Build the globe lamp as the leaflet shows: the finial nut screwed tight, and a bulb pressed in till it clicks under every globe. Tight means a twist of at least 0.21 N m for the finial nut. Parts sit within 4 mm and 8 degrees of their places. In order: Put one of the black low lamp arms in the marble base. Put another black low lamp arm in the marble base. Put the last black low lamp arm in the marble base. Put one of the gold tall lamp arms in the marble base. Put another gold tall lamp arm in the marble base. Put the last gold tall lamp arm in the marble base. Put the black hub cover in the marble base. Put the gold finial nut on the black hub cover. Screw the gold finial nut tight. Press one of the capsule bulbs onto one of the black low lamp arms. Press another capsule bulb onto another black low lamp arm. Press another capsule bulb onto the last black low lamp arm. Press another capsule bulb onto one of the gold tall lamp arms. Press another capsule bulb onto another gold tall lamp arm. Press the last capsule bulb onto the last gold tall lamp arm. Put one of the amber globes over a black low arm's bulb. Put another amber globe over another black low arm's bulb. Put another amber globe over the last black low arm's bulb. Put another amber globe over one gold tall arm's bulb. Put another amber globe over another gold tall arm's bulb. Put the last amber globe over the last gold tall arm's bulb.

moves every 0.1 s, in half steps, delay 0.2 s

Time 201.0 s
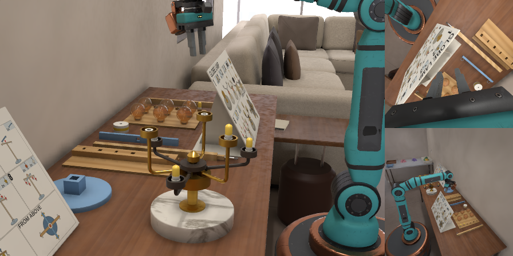C519 R504560613512599496427506432029

R490510640497474497500
R487514640497474497500
R487518639499474498500
R488526637499474498500
R490532636496474498500
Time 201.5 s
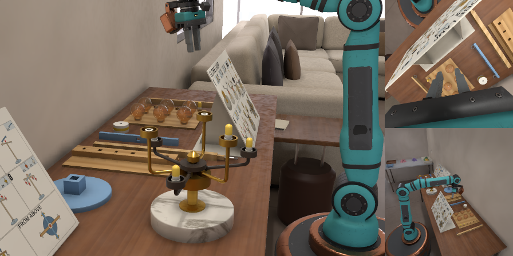C519 R501562642514599495441504419029

R488540633496474498500
R489550631496476498500
R489562623497476499500
R491572617497478499500
R490584606497480499500
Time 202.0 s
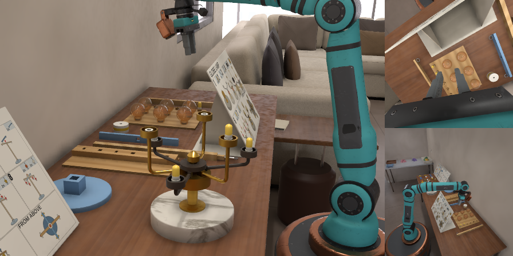C519 R498572671516599494457502410029

R492596597499482498500
R494608582499484498500
R494616566500486500500
R498622549500490500500
R498624534500494500500
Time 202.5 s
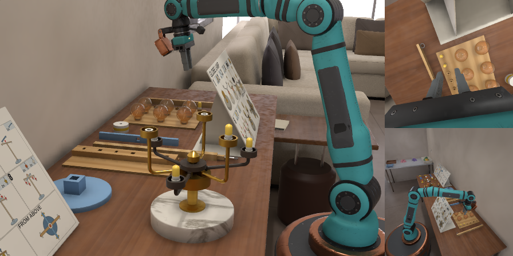C519 R496590690518598495469500405029

R499608519500496500500
R499584511
R501548502
R502520499
R501504498
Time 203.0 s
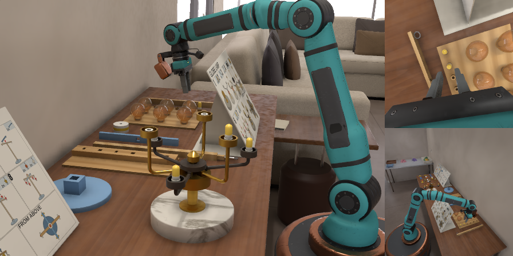C519 R496614696519598495473500404029

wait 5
R501496498
R501496496
hold
hold
hold
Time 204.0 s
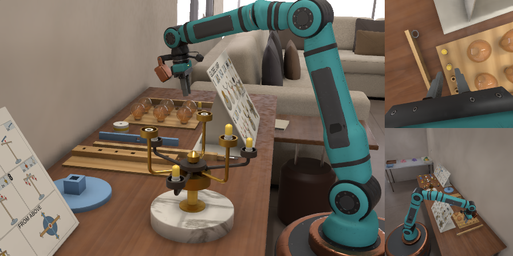C519 R496615696518598495473500404029

R504514499
R506532498
R510544497
R509546495
R509540495
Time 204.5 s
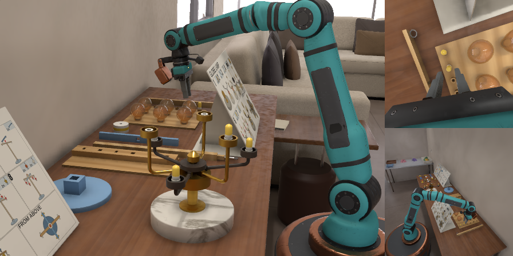C519 R496620696518598495473500404029

R507532496
R505518496
hold
hold
R501498498500500500471
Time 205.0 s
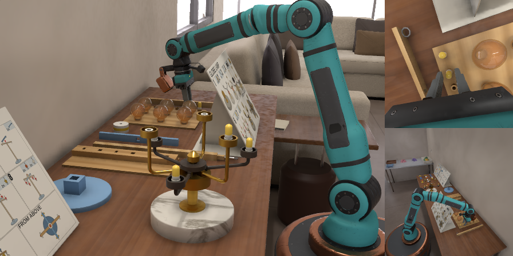C519 R498626695518598495473500404029

hold
hold
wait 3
R499476498
R501450496
R501416487
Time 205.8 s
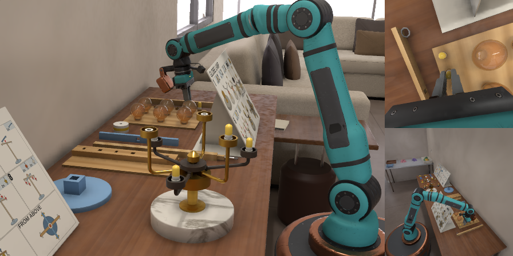C519 R498626695518598495473500404013

R499394473
R497386451
R495390431
R493400410
R491410396
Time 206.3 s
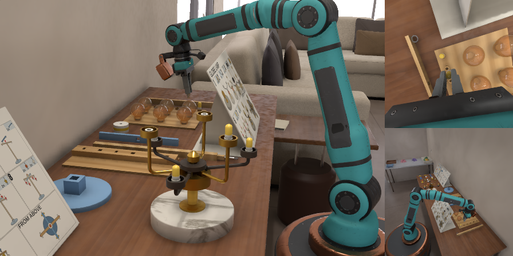C519 R497608690518598495473500404013

R490424384
R491436378
R489446374
R491452372
R490458370
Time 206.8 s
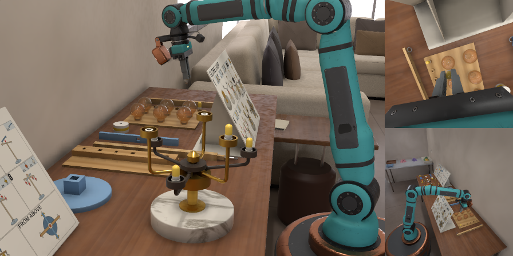C519 R495591667518598495473501404013

R490462368
R489468366
R489472364498502501500
R489476364
R490478363
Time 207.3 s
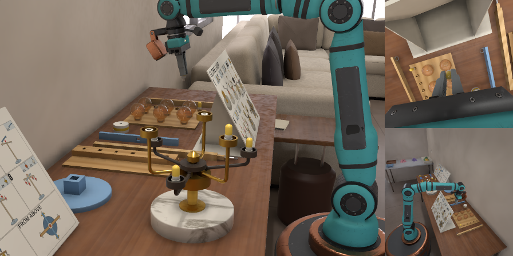C519 R492583639518598496473501404013

R490482365
R490484363
R490482363
R490482363
R490482365
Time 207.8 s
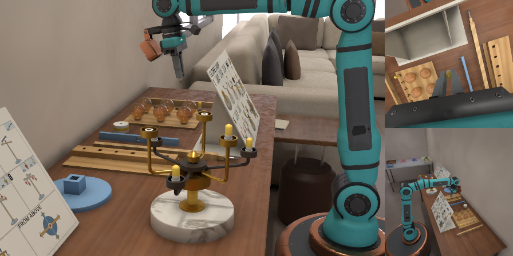C519 R490579610518598495472501404013

R488482366
R490482363
R490482363
R490482365
R488482366
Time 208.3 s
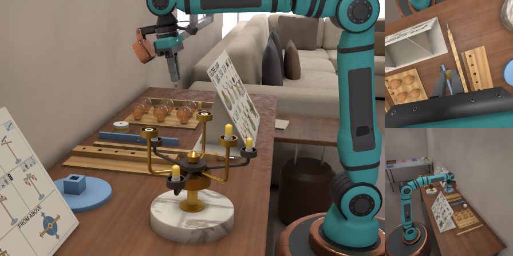C519 R487575581518598495472501404013

R488484366498502501500
R488484364
R489484364
R489482364
R491482365
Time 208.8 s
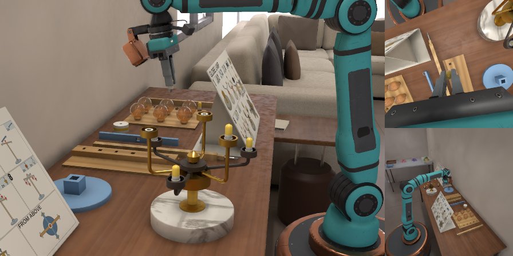C519 R485572552518598495472501404013

R489484365
R489484365
R489486364
R489486364
R489486364
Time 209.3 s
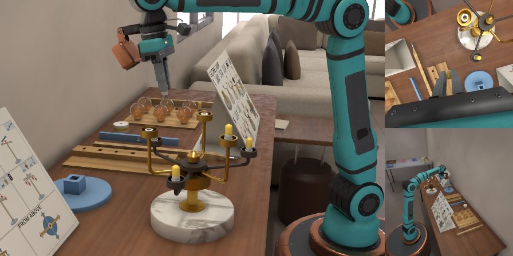C519 R482569523518598495472501404013

R489488365500502500500
R491490365
R491492365
R492496369
R492502392
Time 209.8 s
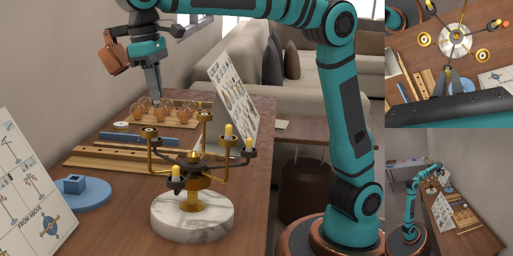C519 R479566494518598496471501404013

R495510420
R499508454
hold
hold
hold
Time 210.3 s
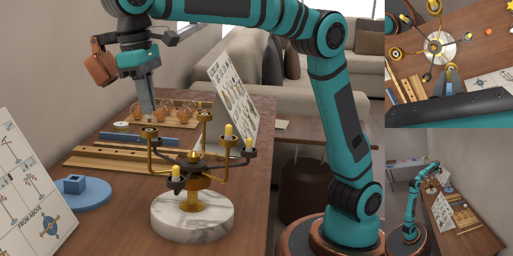C519 R478568475518598495471501404013

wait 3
R505498503
hold
hold
R503496503
hold
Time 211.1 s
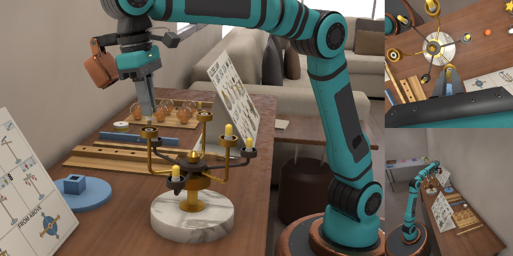C519 R478568475518598495471501404013

hold
hold
R502506499
R502516499
R502518499
R502514501
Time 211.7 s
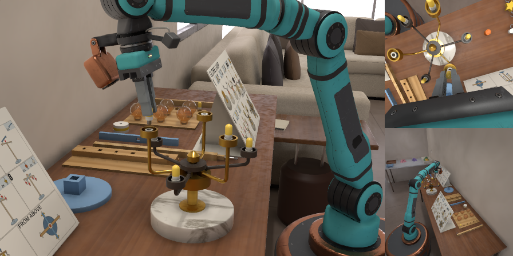C519 R478569475518598495471501404013

R502510501
R502510501
hold
hold
hold
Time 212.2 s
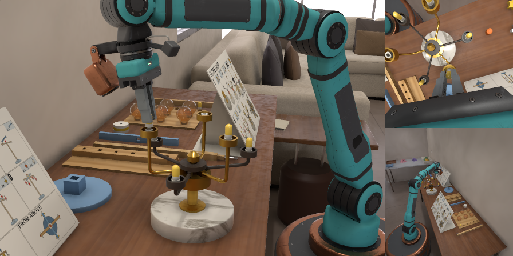C519 R478573475518598495471501404013

hold
R502502501
R504508501
R504512501
R504512501
R504518501
R506522500
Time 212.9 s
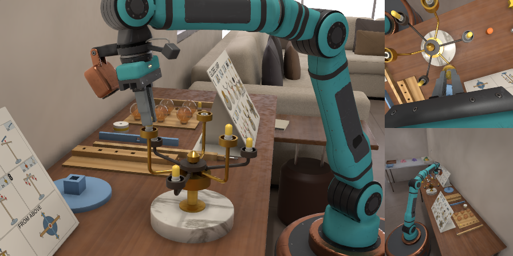C519 R478573475518598495471500404013

R506522500
R506520500
R506512500
R506504500
R504496501
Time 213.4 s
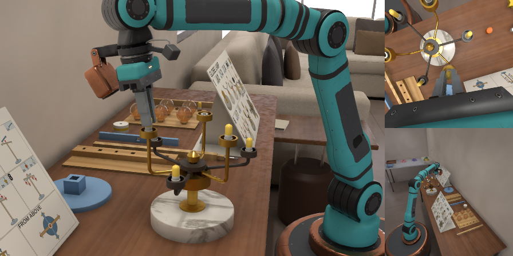C519 R477574475517598494471500404013

R505490503
R505488503
R505488503501500502500
hold
R502490501
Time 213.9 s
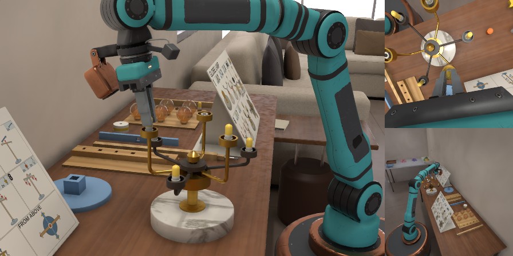C519 R478574475518598495471500404013

hold
hold
R502490501500500500513
hold
hold
hold
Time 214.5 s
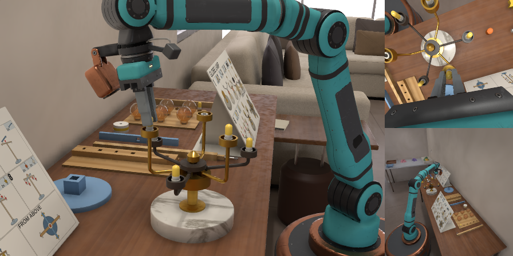C519 R478572475518598495471500404026

hold
hold
R499476502
R496458507
R500446534
R507452565500498500500
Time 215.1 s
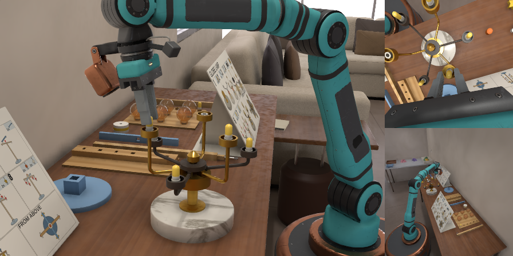C519 R478571475518598495471500404026

R514468600499498498500
R518486622
R519502634499498498500
R522508637499498498503
R522514637
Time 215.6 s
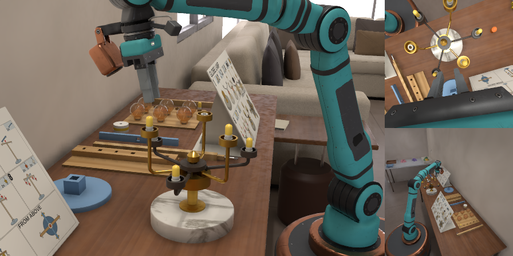C519 R479564492519598495472500404026

R521516638501498498500
R521518638501498498500
R521520638
R522522637499498498500
R522522637499498498500
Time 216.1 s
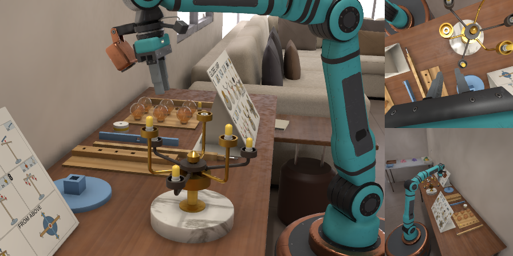C519 R483568521521598494473500404029

R521522635
R521524635501498498500
R521524635501498498500
R521526637
R520526637499498498500
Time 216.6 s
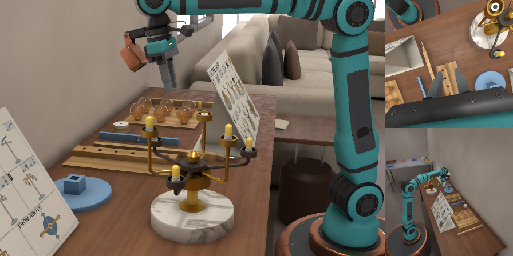C519 R487574551522597494474500403029

R520524637
R520524637501498498500
R519524636501498498500
R521524635501498498500
R520526635501498498500
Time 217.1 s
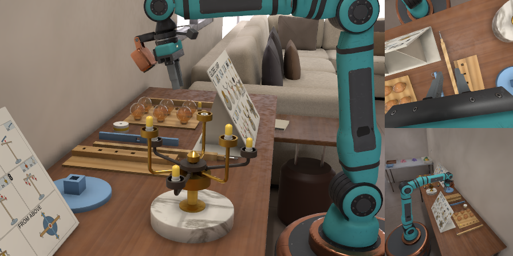C519 R491580580524597493475500403029

R521526637501498498500
R519526638501498498500
R520524637
R520526637500498498500
R520526637
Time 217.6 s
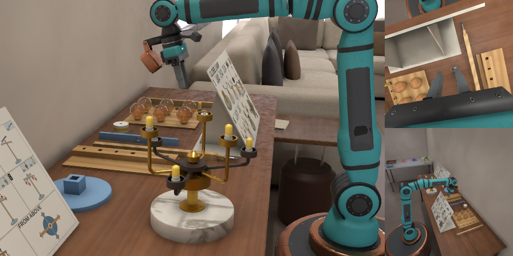C519 R495586609526596493476500403029

R519526637501498498500
R519528637501498498500
R518528635501498498500
R518530636501498498500
R518532636501498498500
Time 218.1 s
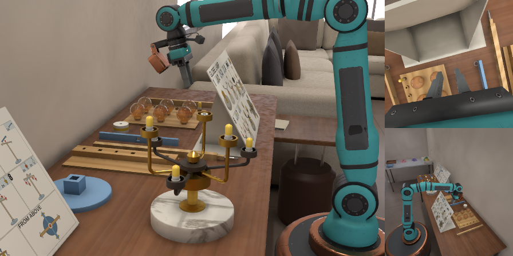C519 R498591635528596493477499403029

R517536636501498498500
R519538633501498498500
R518540633501498498500
R518544631502498498500
R517552627500498498500
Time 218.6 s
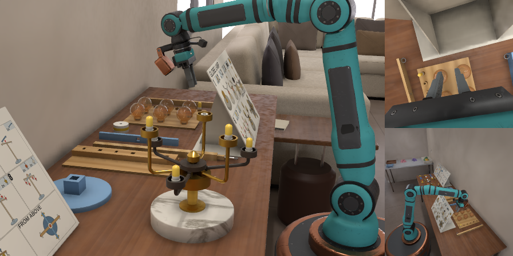C519 R502600667530595493478499402029

R516560617500498498500
R512562592502498498500
R507556560
R504536528
hold
